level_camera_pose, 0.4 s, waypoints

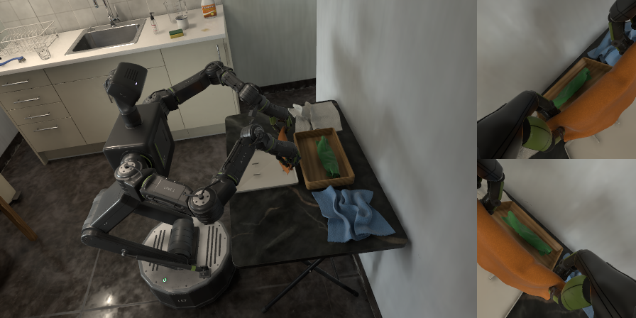R 62 884 931, 9 100 0, 98 -9 17, 2, tips 16 41 122, 23 59 125, 6 58 124, -10 43 56, -22 42 51. L 58 885 1136, 9 100 0, -99 9 12, 2, tips 17 -41 123, 24 -58 125, 6 -56 125, -10 -43 56, -22 -41 51. Base. Camera 1029, -10 66 74, 99 15 0
R516721483509600500598491517002t500500500i500500500m500500500r500500500l500500500 L514721534509600500401509512002t500500500i500500500m500500500r500500500l500500500 B500500500

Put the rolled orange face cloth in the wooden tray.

R515721483508600500598492517000t501509497i499494498m500495498r500500501 L514721534509600500401509512000t500490497i499508497m499505498 B501510500
